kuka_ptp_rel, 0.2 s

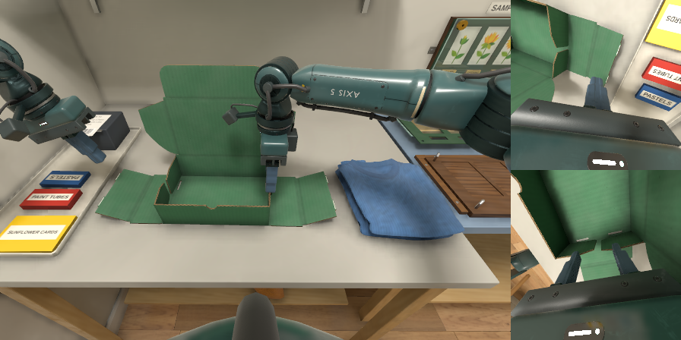R joints 95 17 -95 82 -81 87 -23, 484 -32 81, -5 2 -100, 100 -3 -5, 58. L joints 111 64 -111 88 -66 77 -159, 499 336 125, 9 -30 -95, 1 95 -30, 0. Torso joints 279. Base. Head 0 42. Camera 111 0 434, 74 0 -67, 0 -100 0

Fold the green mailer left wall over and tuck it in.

R: GRIP(60.0)
L: PTP_REL {A1 -5.24, A2 3.09, A3 0.59, A4 -3.81, A5 2.37, A6 -4.07, A7 -8.02}
L: GRIP(0.5)
